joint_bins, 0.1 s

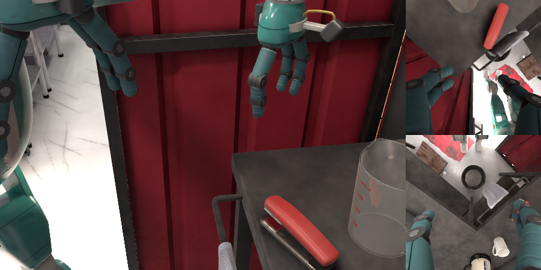R joints 114 37 -71 86 108 -98 -15, 435 4 1123, 0 0 -100, 0 100 0, 126, tips 0 -75 146, 12 74 147, -12 74 147. L joints 111 -10 103 92 -92 -97 31, 496 327 1019, 0 0 -100, 0 -100 0, 74, tips 0 50 146, 12 -41 147, -12 -41 147. Torso joints 479. Camera 755 -197 1330, -50 66 -56, 80 61 0

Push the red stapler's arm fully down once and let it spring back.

128 128 128 128 128 128 128 255 128 128 128 128 128 128 128 128 128 126 124 129 118 132 130 141 111 128 126 128 128 130 128 128 130 128 128
